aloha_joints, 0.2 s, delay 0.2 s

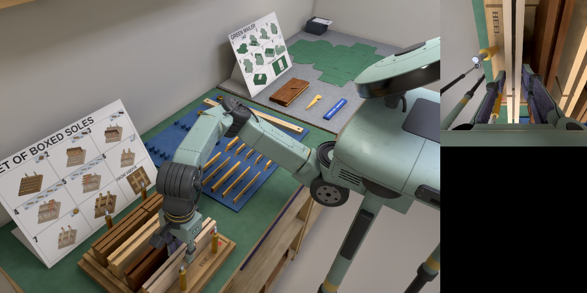R joints -14 116 -77 94 -63 100 22, 423 446 113, 0 0 -100, 100 1 0, 31. Torso joints 598. Base. Camera 92 779 831, 44 -63 -64, -80 -59 3
[-0.239, 2.024, -1.347, 1.635, -1.101, 1.744, 0.390, 0.26, 0.598, 0.000, 0.000, 0.000]

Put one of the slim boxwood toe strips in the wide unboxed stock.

[-0.221, 2.114, -1.257, 1.532, -1.020, 1.858, 0.345, 0.10, 0.598, 0.000, 0.000, 0.000]
